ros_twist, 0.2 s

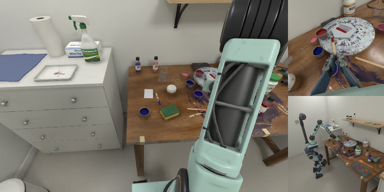R 578 -305 79, 70 -27 -66, -35 -94 1, 9. Base. Head -4 45. Camera 1 129 612, 71 -5 -71, -7 -100 0

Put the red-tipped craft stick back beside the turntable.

twist: {linear: {x: 0.001, y: 0.003, z: -0.004}, angular: {x: 0.00, y: 0.00, z: 0.00}}
gripper: {position: 0.020}
cmd_vel: {linear: {x: 0.000, y: 0.000}, angular: {z: 0.00}}
head: {pan: 0.00, tilt: 0.00}
